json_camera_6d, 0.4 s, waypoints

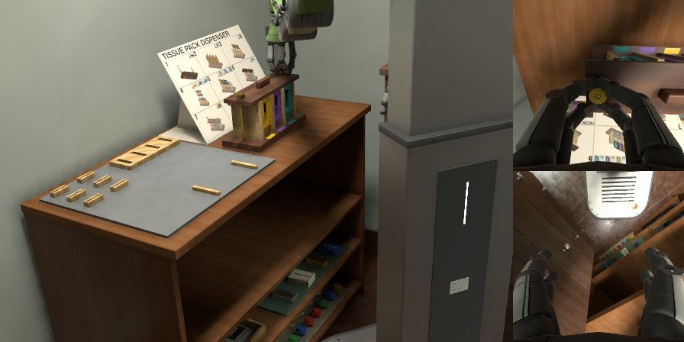R 413 -169 1647, 7 91 41, -94 19 -27, 126, tips 18 -74 147, 18 74 147, -18 74 147, -18 -74 147. L 80 -312 1921, 6 91 41, -50 39 -77, 0, tips 19 4 146, 18 -8 146, -18 -5 146, -18 6 146. Base. Camera 672, -7 -91 -41
{"right": {"position": [0.413, -0.169, 1.647], "rotation": [0.321, 0.369, -0.872, -0.945, 0.189, -0.268], "gripper": 0.126, "thumb": [0.018, -0.074, 0.147], "index": [0.018, 0.074, 0.147], "middle": [-0.018, 0.074, 0.147], "ring": [-0.018, -0.074, 0.147]}, "left": {"position": [0.080, -0.312, 1.921], "rotation": [0.863, 0.158, -0.479, -0.501, 0.388, -0.774], "gripper": 0.000, "thumb": [0.019, 0.004, 0.146], "index": [0.018, -0.008, 0.146], "middle": [-0.018, -0.005, 0.146], "ring": [-0.018, 0.006, 0.146]}, "base": [0.000, 0.000, 0.000]}

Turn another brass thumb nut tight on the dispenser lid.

{"right": {"position": [0.412, -0.169, 1.647], "rotation": [0.321, 0.369, -0.872, -0.945, 0.189, -0.268], "gripper": 0.126, "thumb": [0.018, -0.074, 0.147], "index": [0.018, 0.074, 0.147], "middle": [-0.018, 0.074, 0.147], "ring": [-0.018, -0.074, 0.147]}, "left": {"position": [0.080, -0.312, 1.920], "rotation": [0.162, 0.396, -0.904, -0.984, 0.128, -0.121], "gripper": 0.000, "thumb": [0.019, -0.002, 0.143], "index": [0.018, 0.005, 0.140], "middle": [-0.018, 0.008, 0.140], "ring": [-0.018, -0.007, 0.140]}, "base": [0.000, 0.000, 0.000]}
